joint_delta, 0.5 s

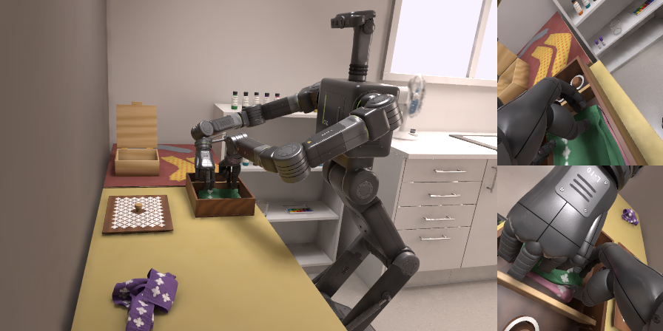R joints 61 40 -72 78 102 -64 -64, 486 -159 59, 0 0 -100, 0 100 0, 19, tips 15 30 124, 23 63 125, 7 63 125, -10 41 65, -22 39 60. L joints 62 5 -83 81 72 -54 -19, 388 -160 61, 0 0 -100, 0 100 0, 19, tips 15 -30 125, 24 -63 125, 6 -64 126, -10 -40 66, -22 -40 59. Torso joints 342. Base. Camera 745 1313 587, -26 -92 -28, -97 25 7

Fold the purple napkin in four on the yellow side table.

R564615501662466539747500t500500500i500500500m500500500r500499501l501501499 L556619539638486454644501t500500500i499499501m500500500r500500500l501501501 B500500500
